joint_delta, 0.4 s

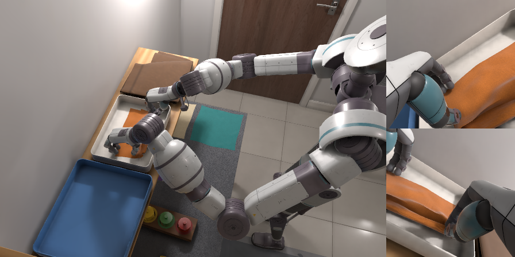R joints 64 16 -53 102 18 -93 56, 742 65 380, 18 4 -98, 98 0 18, 0, tips 21 50 153, 26 63 154, 4 61 155. L joints 54 30 -24 93 31 -90 22, 803 265 368, 2 0 -100, -100 1 -2, 48, tips 21 -24 153, 30 -92 155, 6 -92 155. Torso joints 569. Base. Camera 420 898 1522, 10 -57 -82, -97 -23 4

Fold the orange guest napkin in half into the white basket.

R500500500499500500500500t504532486i503482492m503489494 L497500500499499503500501t500500500i500500500m500500500 B500500500
